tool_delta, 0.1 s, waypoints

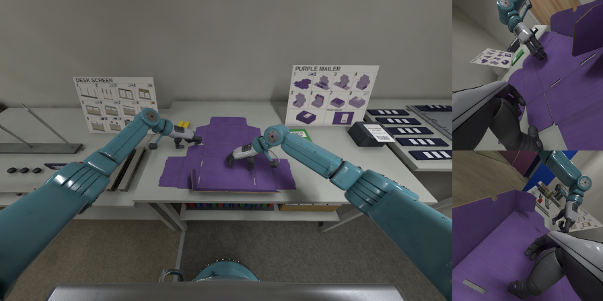R 63 542 365, 0 100 1, -98 0 17, 61, tips 18 9 125, 21 84 125, 4 84 125. L -168 526 467, 4 99 14, -97 7 -24, 30, tips 15 -16 107, 16 -78 108, 6 -44 74. Base. Head 0 50. Camera 559, 0 76 64, 100 0 0

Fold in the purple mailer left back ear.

R504495517500502501504t502499500i500500500m500502501 L502500536500499502501t500500500i501500500m500500500 B500500500 E501500
